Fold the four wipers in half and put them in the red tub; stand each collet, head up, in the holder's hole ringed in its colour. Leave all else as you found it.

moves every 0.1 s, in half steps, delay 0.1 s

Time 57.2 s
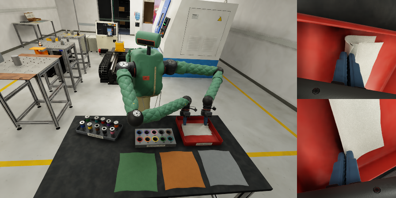C534 R595718482504591459507458409002e487660435 L643717485504591459507459409002e697639616

R495502527496500500500e527468501 L497504528496500500500
R497502521 L497504523
R495502518498500501500 L497500517497500499500
R495500513 L497500512
R497500508 L499498507
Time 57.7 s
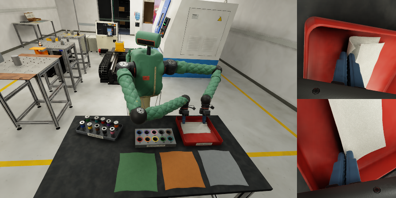C534 R594719486504590457507457410002e491657435 L643719490503590457507457410002e697638622

hold
R496498502 L498496501
hold
R496496502498500501520 L498496501497500499520
R495496504 L496496502
R494496507497502499500 L495498504
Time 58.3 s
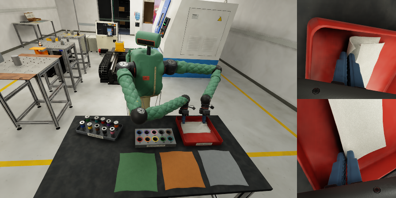C534 R594719487503590457508457410022e492657435 L643719490504590456507456410005e697638623

L494498505500498500500
L495496504
R498494505e509488500 L496492506
R498488510e515472500 L497488508
R498480514e521466502 L498480514
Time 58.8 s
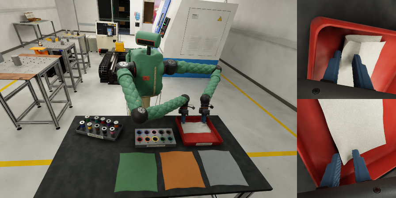C534 R594718488503590456506456411022e493654435 L642718492504590456507456410022e696638624

R497474517e521462502 L497474517
R497468517e516470501 L496468515
R498462510504500500503 L495464509503500501503
R497456508510500502500 L496454506509500500500
R496450506516500501507 L496448506515500500507
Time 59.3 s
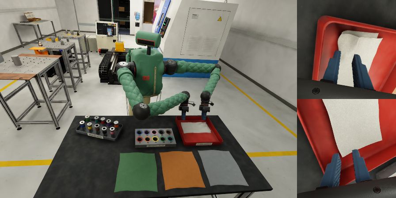C534 R593710491503591459507459409022e495647435 L642710495503591459508459409024e696636627

R496448506518500501500 L496448506518500501500
R496450502518500501513 L496450502518500501506
R496454495516500501500 L496452495518500501500
R492456488515500500505 L492454488516500501505
R491456480517500499500 L491456480516500501500
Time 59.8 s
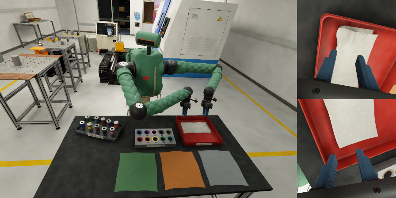C534 R593697490502597475507475404040e489645432 L641697494502597475508474404040e697634620

R487458473518500501506 L487458473518500501506e507494429
R486462465516500501500 L486462465518500501500
R485462458516500501505 L485462458518500501505
R484468455518500501500 L484468455518500501500
R484470455518500501503 L485468452515500500503
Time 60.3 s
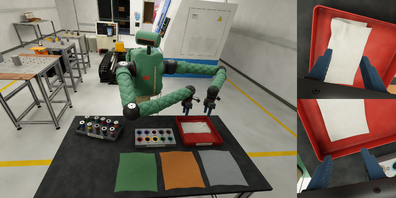C534 R590688479501600491507491401054e478644429 L638688483501600491508490401054e698633600

R484474457513500500500e479508498 L484474455513500500500e495492417
R487480462512500501500e476502496 L487480462512500501500
R488484470509500500500e479502497 L488482470509500500500
R490488478506500499500e486498498 L492488477506500499500
R493494490e496506500 L493494490
